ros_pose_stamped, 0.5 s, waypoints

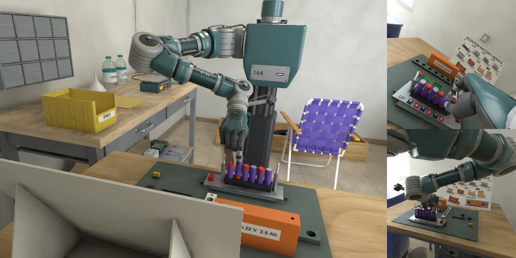R 416 -32 916, 27 11 -96, 96 0 27, 4, tips 16 34 124, 16 61 125, 7 45 63, -10 43 56, -22 42 51. Base. Camera 1101 28 1250, -90 -26 -35, -29 96 4
pose: {position: {x: 0.4157, y: -0.0318, z: 0.9160}, orientation: {x: 0.696, y: 0.703, z: 0.134, w: 0.060}}
gripper: {position: 0.0040}
thumb: {thumb_x: 0.0158, thumb_y: 0.0339, thumb_z: 0.1240}
index: {index_x: 0.0162, index_y: 0.0612, index_z: 0.1249}
middle: {middle_x: 0.0069, middle_y: 0.0445, middle_z: 0.0632}
ring: {ring_x: -0.0103, ring_y: 0.0430, ring_z: 0.0561}
little: {little_x: -0.0219, little_y: 0.0418, little_z: 0.0505}
base: {forward: 0.0000, left: 0.0000, turn_left: 0.000}

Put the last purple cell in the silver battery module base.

pose: {position: {x: 0.4278, y: -0.0317, z: 0.9125}, orientation: {x: 0.706, y: 0.705, z: 0.066, w: -0.012}}
gripper: {position: 0.0000}
thumb: {thumb_x: 0.0179, thumb_y: 0.0490, thumb_z: 0.1189}
index: {index_x: 0.0180, index_y: 0.0466, index_z: 0.1197}
middle: {middle_x: 0.0069, middle_y: 0.0440, middle_z: 0.0636}
ring: {ring_x: -0.0104, ring_y: 0.0433, ring_z: 0.0560}
little: {little_x: -0.0215, little_y: 0.0418, little_z: 0.0505}
base: {forward: 0.0000, left: -0.0002, turn_left: 0.000}
